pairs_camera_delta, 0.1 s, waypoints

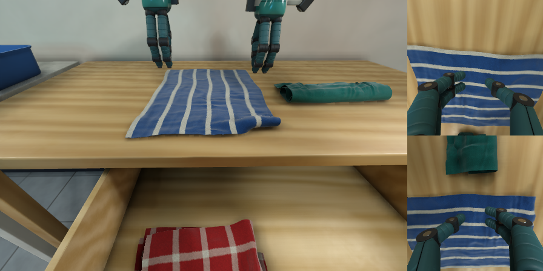R 134 -179 404, 0 79 61, 0 61 -79, 35, tips 0 -26 145, 12 25 147, -12 26 146. L -92 -190 400, 1 79 62, 0 -62 79, 34, tips 0 26 145, 12 -25 146, -12 -25 147. Base. Head 0 38. Camera 972, 0 -79 -61

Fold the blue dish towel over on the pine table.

R: position x=-1 y=+4 z=+8 rotation rx=+0.1 ry=+0.1 rz=+0.0 grip=+1 thumb thumb_x=+0 thumb_y=+0 thumb_z=+0 index index_x=+0 index_y=+1 index_z=+0 middle middle_x=+0 middle_y=+1 middle_z=+0 | L: position x=-2 y=+6 z=+9 rotation rx=+0.1 ry=-0.2 rz=+0.1 grip=+1 thumb thumb_x=+0 thumb_y=+1 thumb_z=+0 index index_x=+0 index_y=-1 index_z=+0 middle middle_x=+0 middle_y=-1 middle_z=+0 | base forward=+0 left=+0 turn_left=+0.0 | head pan=-0.2 tilt=-0.6
